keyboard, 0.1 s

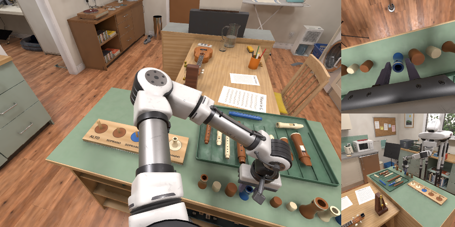R 274 602 242, 0 100 0, -96 0 26, 38. Base. Camera 655, 0 69 73, 100 0 0

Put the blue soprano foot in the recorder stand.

> x38
